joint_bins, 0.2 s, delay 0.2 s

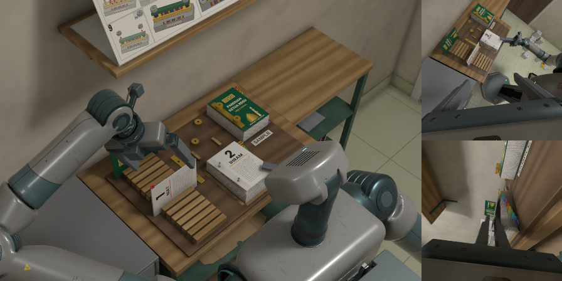R joints -36 32 19 127 -62 28 9, 437 -314 78, 83 55 0, 0 1 -100, 14. L joints 108 42 -65 121 125 -86 41, 416 86 418, -4 -45 -89, -74 -59 33, 128. Torso joints 731. Base. Camera -319 632 1512, 49 -46 -74, -65 -76 5

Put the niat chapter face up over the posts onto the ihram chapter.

124 125 134 128 132 134 124 27 128 128 128 128 128 128 128 255 128 128 128 128
